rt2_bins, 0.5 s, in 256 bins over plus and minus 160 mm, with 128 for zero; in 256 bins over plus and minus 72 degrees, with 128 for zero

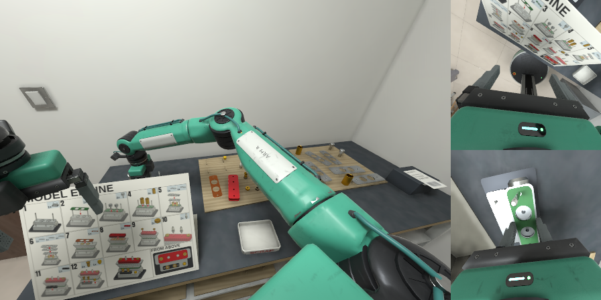R 715 -9 74, 0 0 -100, 90 -43 0, 43. L 411 124 317, 0 0 -100, 0 -100 0, 110. Base. Head -32 33. Camera 131 -46 563, 71 -45 -55, -53 -85 0

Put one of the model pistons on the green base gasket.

0 128 128 153 127 128 128 124 128 128 128 128 128 128 0 128 128 128 128 128
